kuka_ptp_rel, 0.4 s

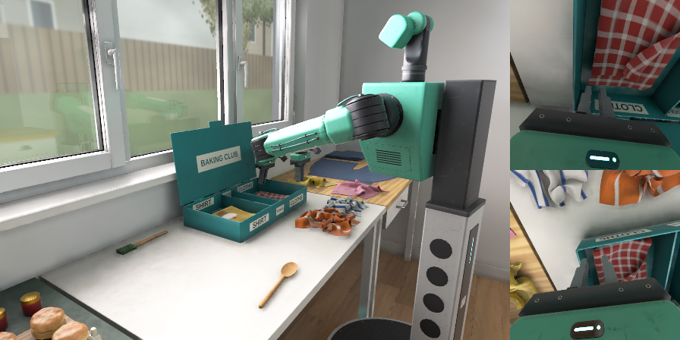R joints 79 21 -94 100 78 -84 68, 532 -13 122, 0 0 -100, -20 98 0, 27. L joints 70 8 -80 60 60 -83 63, 735 32 78, 16 8 -98, -20 98 4, 15. Torso joints 689. Base. Camera -438 1190 543, 70 -67 -24, -69 -73 0

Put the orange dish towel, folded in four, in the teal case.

R: PTP_REL {A1 0.92, A2 1.82, A3 0.76, A4 7.13, A5 0.42, A6 -2.39, A7 5.00}
R: GRIP(32.5)
L: PTP_REL {A1 -0.19, A2 3.10, A3 1.67, A4 5.12, A5 1.58, A6 -1.35, A7 0.96}
L: GRIP(10.3)
